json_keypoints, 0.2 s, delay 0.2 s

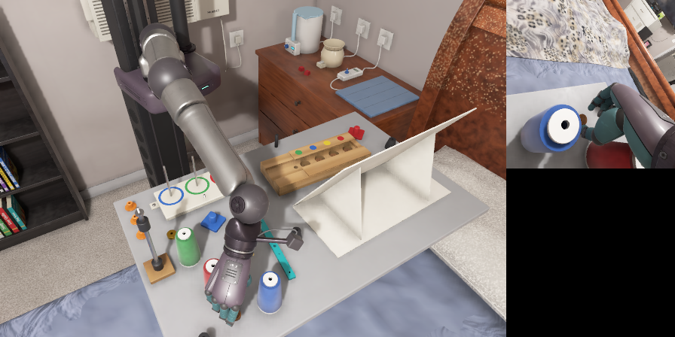R 765 -290 35, -5 -3 -100, 50 -86 0, 18, tips 15 24 124, 15 71 125, 6 43 74, -9 40 66, -21 39 59. Base. Camera 1052 -483 754, -55 48 -68, 66 75 -1
{"arm": {"points": [771.2, -286.9, 154.8, 755.7, -273.5, 35.0, 774.8, -306.5, 34.9], "thumb": [14.8, 24.0, 124.3], "index": [15.2, 70.8, 125.1], "middle": [6.3, 43.4, 74.0], "ring": [-9.5, 39.8, 65.7], "little": [-21.2, 38.7, 59.2]}, "base": [0.0, 0.0, 0.000]}

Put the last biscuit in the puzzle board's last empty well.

{"arm": {"points": [770.8, -287.9, 133.7, 756.8, -277.2, 13.9, 772.9, -304.8, 13.8], "thumb": [14.8, 28.0, 124.3], "index": [15.3, 65.8, 125.2], "middle": [6.3, 43.3, 74.5], "ring": [-9.5, 39.9, 65.5], "little": [-21.1, 39.0, 60.2]}}
